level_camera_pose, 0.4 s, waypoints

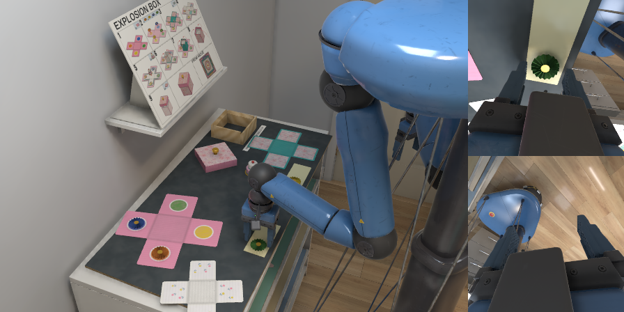R 608 915 1330, 0 100 0, 84 0 54, 94. L 82 969 961, 1 100 0, 93 0 -37, 58. Base. Camera 1881, 1 58 82, 100 -1 0
R652729583500600500584500554094 L520742490501600500593500463058 B500500500

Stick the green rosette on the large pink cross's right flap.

L520746491500600500593500463058
